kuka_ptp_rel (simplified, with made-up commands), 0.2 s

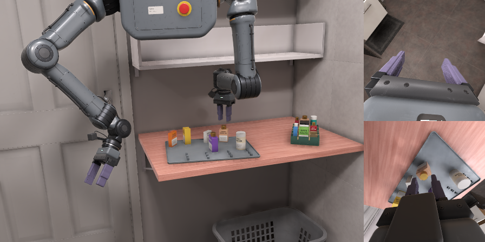R joints -10 5 -16 105 28 -94 22, 359 -206 125, 0 0 -100, -56 -83 0, 35. L joints -55 32 -37 103 4 -83 -4, -204 271 53, -59 33 -74, 70 67 -26, 94. Torso joints 734. Base. Camera -1241 -125 536, 96 8 -25, 7 -100 -4

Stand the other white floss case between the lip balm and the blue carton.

R: PTP_REL {A1 2.10, A2 1.19, A3 -8.78, A4 -1.47, A5 2.40, A6 0.14, A7 8.34}
L: PTP_REL {A1 0.01, A2 0.00, A3 -0.06, A4 -0.02, A5 0.01, A6 0.01, A7 0.03}
